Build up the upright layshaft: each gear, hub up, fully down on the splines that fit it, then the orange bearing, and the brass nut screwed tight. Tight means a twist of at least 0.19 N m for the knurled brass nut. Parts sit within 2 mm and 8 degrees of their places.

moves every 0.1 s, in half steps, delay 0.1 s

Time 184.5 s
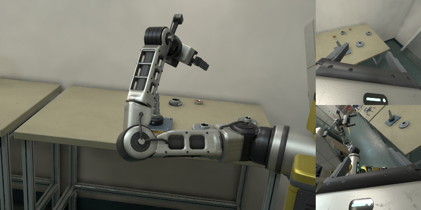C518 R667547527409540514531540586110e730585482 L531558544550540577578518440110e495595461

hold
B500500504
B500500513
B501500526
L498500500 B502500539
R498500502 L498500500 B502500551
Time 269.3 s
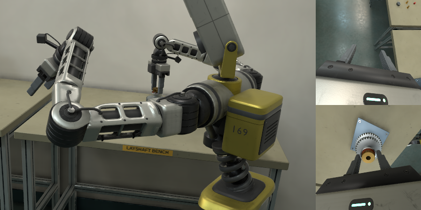C518 R508616642500600500554500416047e578578646 L417584521439576523535500594070e457579446

R500500500500398500500e500498500
R500500500500394500500 Le498508504
R500500500500394500500e500498500
R500500500500394500500
R500498500500394500500
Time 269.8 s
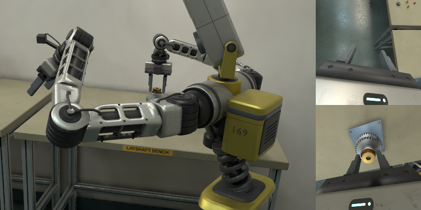C518 R508616642500600500600500497047e578578646 L417584521439576523535500594070e456580447

R500500500500394500500
R498500500500394500500
R500500500500394500500
R500500500500394500500
R500500500500394500500
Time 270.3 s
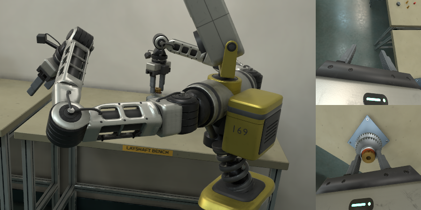C518 R508616642500600500556500583047e578579646 L417584521439576523535500594070e456580446

R500500500500394500500
R500500500500394500500
R500500500500394500500e502496500
R500500500500394500500
R500500500500394500500
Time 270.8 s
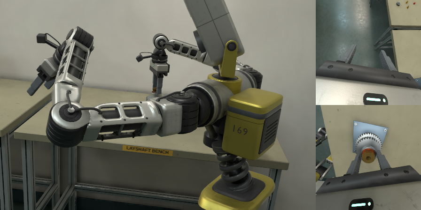C518 R508616642500600500460500592047e578579646 L417584521439576523535500594070e457579446

R500500500500394500500
R500500500500394500500
R500500500500394500500
R500500500500394500500
R500500500500396500500
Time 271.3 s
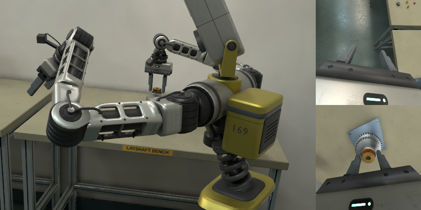C518 R508616642500600500401500515047e578579646 L417584521439576523535500594070e457579446

R500500500500408500500
R500500500500426500500
R500500500500458498500
hold
R500500500500498500500
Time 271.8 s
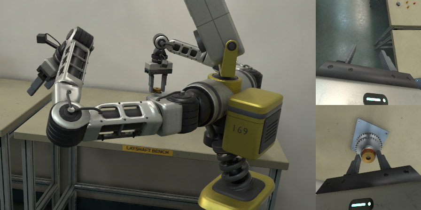C518 R508616642500600500412500452047e577580646 L417584521439576523535500594070e457579446

hold
hold
R500500500500502500460
R500500500500500500460
R500500500500500500490
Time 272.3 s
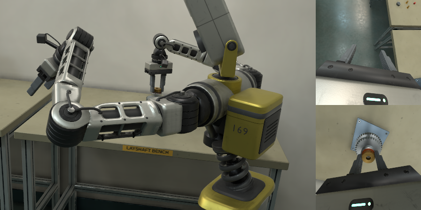C518 R508616642500600500412500452036e577580646 L417584521439576523535500594070e457579446

R500500500500500500490
R500500500500508500490
R500500500500544500500
R500500500500584500500
R500500500500602500500
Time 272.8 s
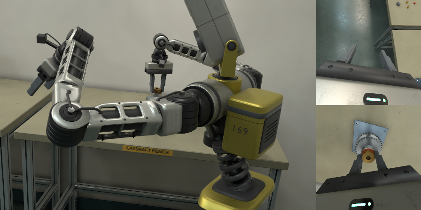C518 R508616642500600500406500465036e577580646 L417584521439576523535500594070e457579446

R500500500500604500500
R500500500500606500500
R500500500500606500500
R500500500500604500500
R500500500500604500500
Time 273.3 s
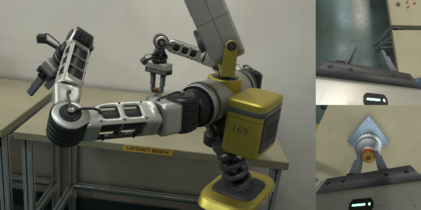C518 R508616642500600500425500566036e577580646 L417584521439576523535500594070e457579446

R500500500500606500500e502496502
R500500500500606500500
R500500500500606500500
R500500500500606500500
R500500500500604500500
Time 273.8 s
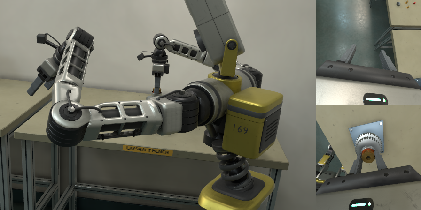C518 R508616642500600500516500599036e577580646 L417584521439576523535500594070e457579446

R500500500500604500500
R500500500500606500500
R500500500500606500500e500494500 Le502500500
R500500500500606500500
R500500500500602500500
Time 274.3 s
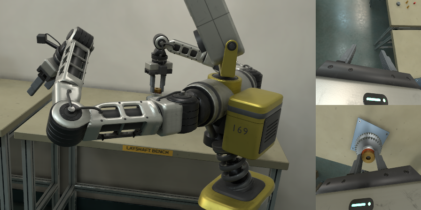C518 R508616642500600500587500549036e577580646 L417584521439576523535500594070e457579446

R500500500500590500500
R500500500500576500500
R500500500500558500500
R500500500500546500500
R500500500500542500500
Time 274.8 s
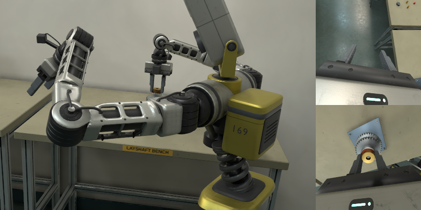C518 R508616642500600500596500470036e578580646 L417584521439576523535500594070e457579446

R500500500500542500500
R500500500500540500500
R500500500500536500500
R500500500500524500500
hold
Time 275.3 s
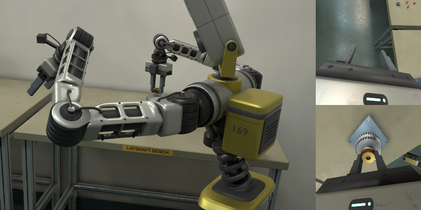C518 R508616642500600500581500441035e577580646 L417584521439576523535500594070e457579446

hold
R500500500500518500500
R500500500500534500500
R500500500500526500500
hold
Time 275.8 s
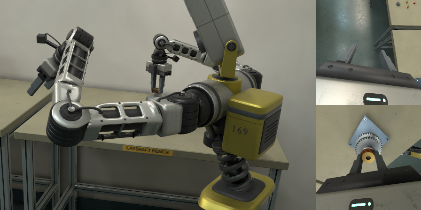C518 R508616642500600500571500429036e577580646 L417584521439576523535500594070e457579446

hold
R500500500500504500524
hold
R500500500500502500500
hold
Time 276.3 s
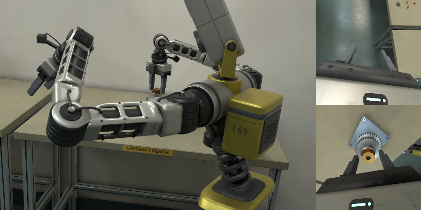C518 R508616642500600500567500426060e577580646 L417584521439576523535500594070e457579446

R500498502
R504480504502500502500
R513462509504500504500e518474501
R531450518509500509500e544460501
R546448530513500515500
R559452539515500517500
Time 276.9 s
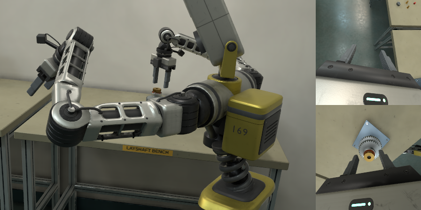C518 R513608646495600505567507426060e582575646 L417585521439576523535500594070e457579446

R565458543515500517500
R563468541513500515500
R557476536511500513500
R544482527507500509500
R531488518504500504500
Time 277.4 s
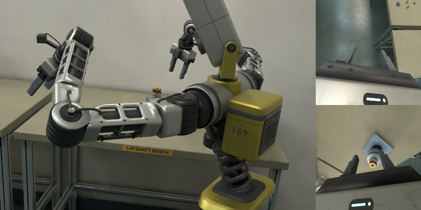C518 R529598656480596517564526428060e604575644 L417584521439576523535500594070e457580446

R515494509
hold
hold
hold
hold
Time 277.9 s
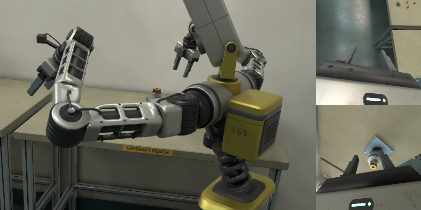C518 R532597658479596518564527428060e608576643 L417584521439576523535500594070e457580446

hold
hold
hold
hold
hold
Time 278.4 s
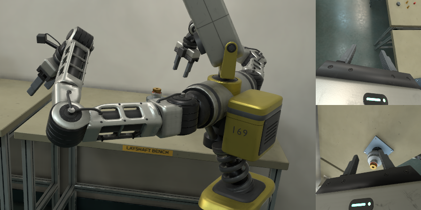C518 R532597658479596518564527428060e608576643 L417584521439576523535500594070e457580446

done
